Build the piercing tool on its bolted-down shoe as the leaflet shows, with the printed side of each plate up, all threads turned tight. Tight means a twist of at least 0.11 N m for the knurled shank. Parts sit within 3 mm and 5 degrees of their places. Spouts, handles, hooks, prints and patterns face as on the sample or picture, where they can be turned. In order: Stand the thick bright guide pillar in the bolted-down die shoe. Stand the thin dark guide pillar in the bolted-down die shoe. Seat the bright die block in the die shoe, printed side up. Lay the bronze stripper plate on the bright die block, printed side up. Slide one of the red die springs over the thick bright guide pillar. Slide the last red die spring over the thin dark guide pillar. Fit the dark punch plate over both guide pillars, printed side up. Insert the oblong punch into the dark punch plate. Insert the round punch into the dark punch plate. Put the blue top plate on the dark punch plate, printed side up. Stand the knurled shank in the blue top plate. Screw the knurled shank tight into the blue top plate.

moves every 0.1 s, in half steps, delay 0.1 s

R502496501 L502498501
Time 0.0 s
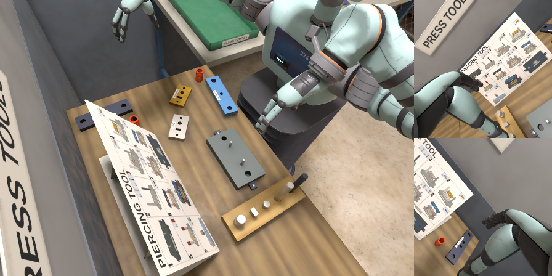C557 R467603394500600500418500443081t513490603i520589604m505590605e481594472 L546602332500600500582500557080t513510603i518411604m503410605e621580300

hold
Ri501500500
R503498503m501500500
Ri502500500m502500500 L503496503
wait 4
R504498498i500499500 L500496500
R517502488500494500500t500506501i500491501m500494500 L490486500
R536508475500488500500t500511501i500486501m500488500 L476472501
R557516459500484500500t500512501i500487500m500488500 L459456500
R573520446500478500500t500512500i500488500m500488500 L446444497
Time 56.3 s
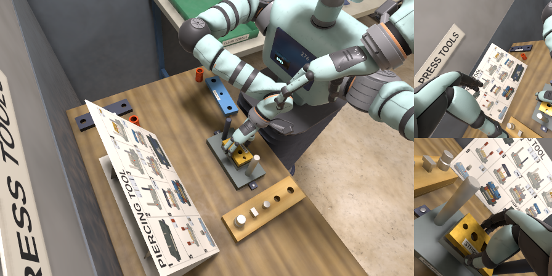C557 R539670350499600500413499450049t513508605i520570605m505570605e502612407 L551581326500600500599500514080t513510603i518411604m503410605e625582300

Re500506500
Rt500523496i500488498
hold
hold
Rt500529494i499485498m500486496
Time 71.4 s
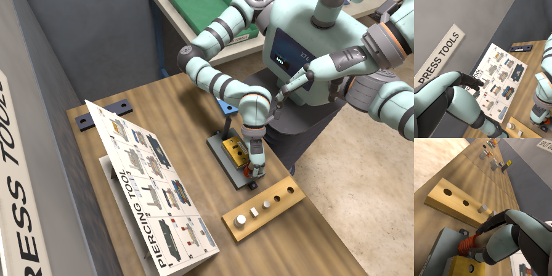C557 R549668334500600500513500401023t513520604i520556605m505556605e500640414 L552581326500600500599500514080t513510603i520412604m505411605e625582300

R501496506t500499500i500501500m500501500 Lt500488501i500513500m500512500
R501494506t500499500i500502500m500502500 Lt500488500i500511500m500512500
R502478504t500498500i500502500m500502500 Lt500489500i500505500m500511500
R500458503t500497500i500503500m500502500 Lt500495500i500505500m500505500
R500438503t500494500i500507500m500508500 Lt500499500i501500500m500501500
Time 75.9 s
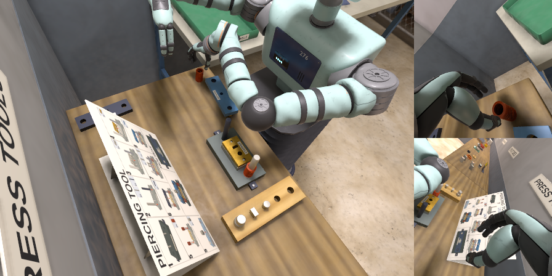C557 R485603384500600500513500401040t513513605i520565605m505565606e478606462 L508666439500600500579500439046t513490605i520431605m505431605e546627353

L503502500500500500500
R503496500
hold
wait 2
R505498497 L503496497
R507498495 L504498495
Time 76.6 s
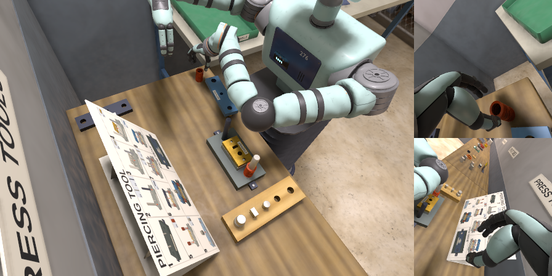C557 R485603384500600500513500401040t513513605i520565605m505565606e478606462 L508667440500600500579500439046t513490605i520431605m505431605e547629354

L504498495
hold
hold
L504508501
L504520501
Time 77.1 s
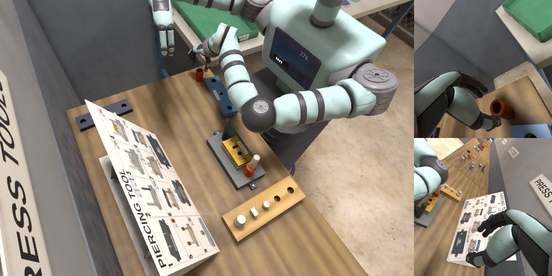C557 R485603383500600500513500401040t513513605i520565605m505565606e478606462 L508668439500600500579500439046t513490605i520431605m505431605e547629353

L504522501
L503522500
L503518500
L503510500
L503504500
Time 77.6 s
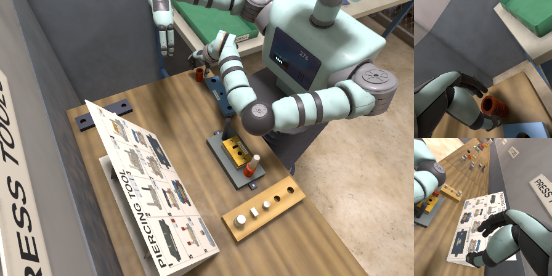C557 R485603383500600500513500401040t513513605i520565605m505565606e478606462 L508674439500600500579500439046t513490605i520431605m505431605e548633354

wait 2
Lt500497500i500503500m500503500
Lt500495500i500505500m500505500
Li500505500m500505500
Lt500495500i500505500m500505500
Lt500495500i500505500m500505500
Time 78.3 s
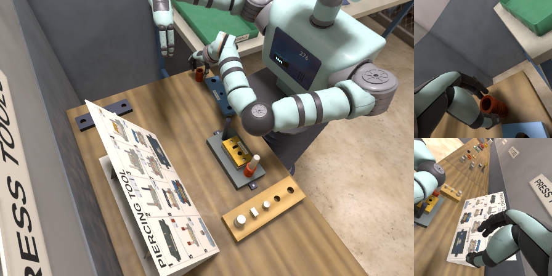C557 R485603383500600500513500401040t513513605i520565605m505565606e478606462 L508675439500600500579500439038t513486605i520435605m505436605e548633354

Li500505500m500505500
Lt500495500i500505500m500505500
Lt500495500i500505500m500505500
Lt500498500i500505500m500503500
Lt500496499i500502499m500502499
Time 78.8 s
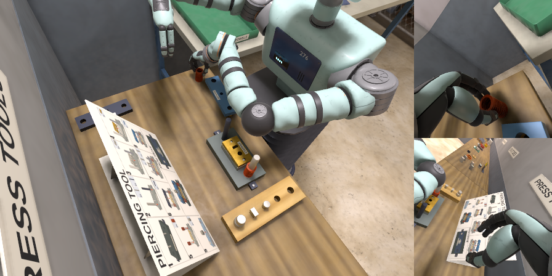C557 R485603383500600500513500401040t513513605i520565605m505565606e478606462 L508675439500600500579500439026t513481605i520442606m505442606e548633354

Lt500490498i499503499m500503499
Lt501485496i499505498m500506497
L503494500t501485496i499506498
L503480500t501485496i499507498m500508497e500498500
L504464501
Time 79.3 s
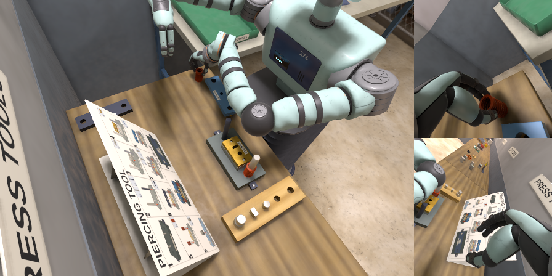C557 R485603383500600500513500401040t513513605i520565605m505565606e478606462 L508674439500600500579500439024t513479604i520443605m506443605e548633354

L504462501
L503468500
L503480500
hold
hold
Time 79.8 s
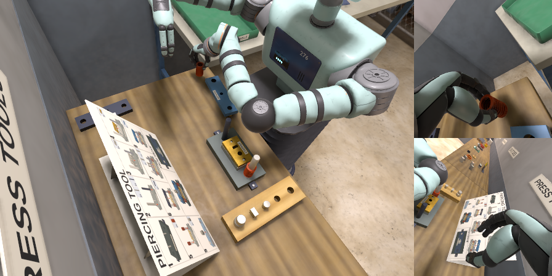C557 R485603383500600500513500401040t513513605i520565605m505565606e478606462 L509667439500600500579500439023t513479604i520443605m506443605e547629354

L508488481499502502500
L515478460499506502500
L521468440500510500500
L525458422500512500500
L528452412500514500500
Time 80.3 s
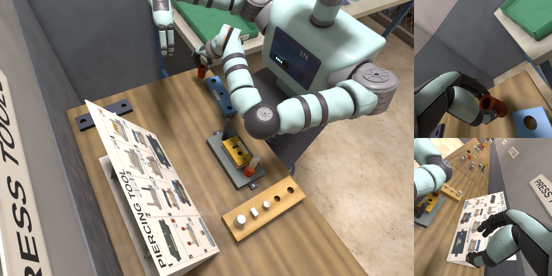C557 R485603383500600499513499401040t513513605i520565605m505565606e478606462 L511663431500600500577500436023t513479604i520443605m506443605e549628345

L529452408500514500500
R504496501 L529452408498514499500
L531452409500514497500e551488423
L529452408500514497500e555490426
L529452408498514499500e560486430
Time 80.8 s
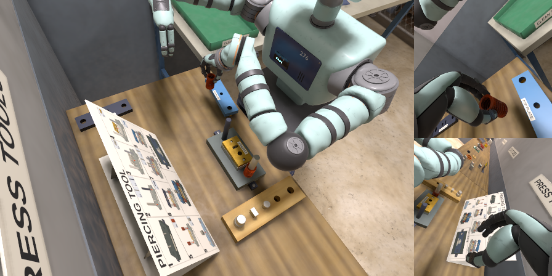C557 R485603383500600499513499401040t513513605i520565605m505565606e478606462 L518651406499600500568501426023t513479604i520443605m506443605e560623322

L529450408498514499500e563486436
L531452406498516499500
L531458406500516500500
L528462409500514500500
L525474419498512499500
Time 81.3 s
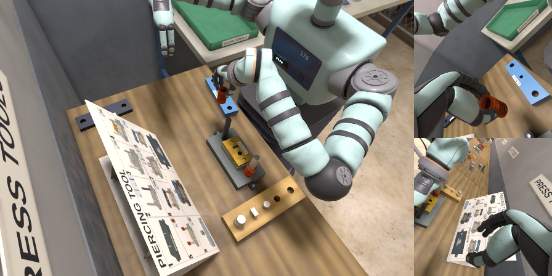C557 R485603383500600499513499401040t513513605i520565605m505565606e478606462 L526639381499600500557501418023t513479604i520443605m506443605e578619305

L522488433498510499500
L514502457498506499500
L507512479500504497500
L504510493
hold
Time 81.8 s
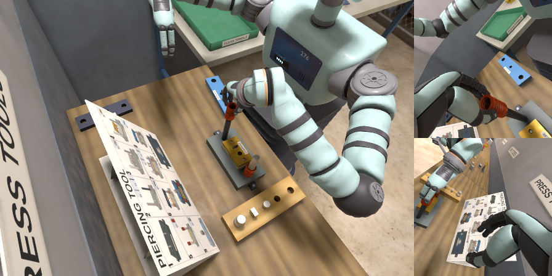C557 R485603383500600500513500401040t513513605i520565605m505565606e478606462 L530638365500600500550500413023t513479604i520443605m506443605e590620298

hold
Lt502486497m499508498
hold
hold
hold
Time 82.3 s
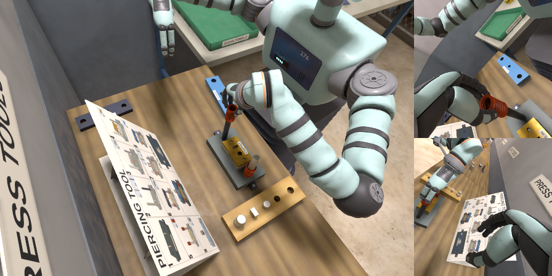C557 R485603383500600500513500401040t513513605i520565605m505565606e478606462 L530638365500600500550500413023t513479605i520443605m505443605e590620298

L500496503
hold
hold
hold
L503500503
L503504503
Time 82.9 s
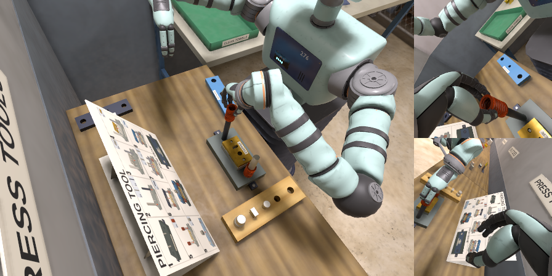C557 R485603383500600500513500401040t513513605i520565605m505565606e478606462 L530638365500600500550500413023t514479605i520443605m505443605e590620298

L502506501
L502508501
L502508501
L502508501
L502508501
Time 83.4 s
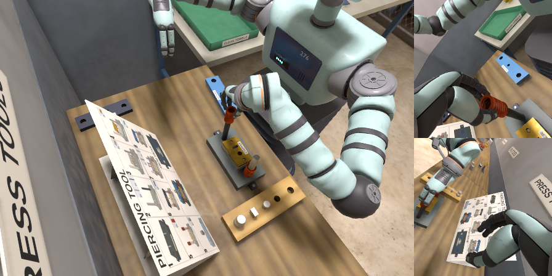C557 R485603383500600500513500401040t513513605i520565605m505565606e478606462 L530641365500600500550500413023t514479605i520443605m505443605e590622298

L502504501
hold
Lt500485496
hold
hold
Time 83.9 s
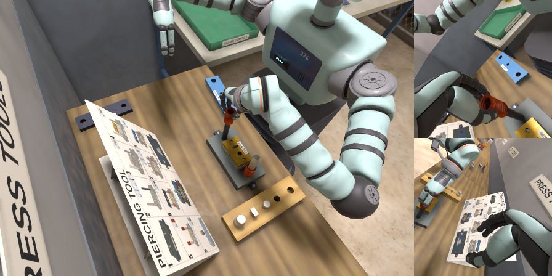C557 R485603383500600500513500401040t513513605i520565605m505565606e478606462 L530642365500600500550500413023t513479605i520443605m505443605e590623298

L504504501
L506516502
L506528502
L504536501e506538502
L502544501
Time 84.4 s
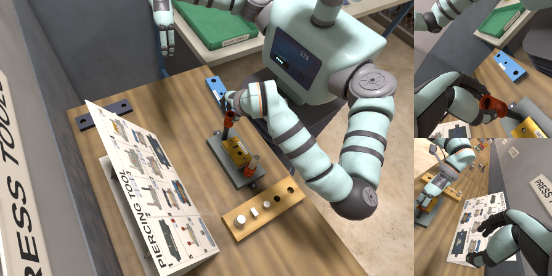C557 R485603383500600500513500401040t513513605i520565605m505565606e478606462 L531647366500600500550500413023t513479605i520443605m505443605e591626298

L500552500
L500556500
L502554501
L502544501
L502532501
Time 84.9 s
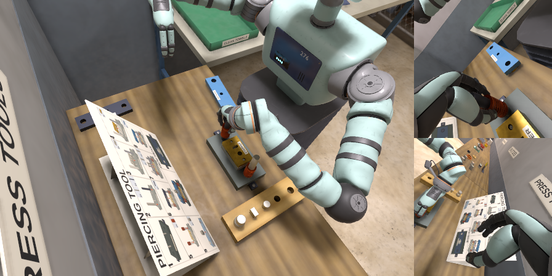C557 R485603383500600500513500401040t513513605i520565605m505565606e478606462 L530663365500600500550500413023t513479605i520443605m505443605e593637300

L502522501
L502516501
L502508501
hold
L503498500499500502500
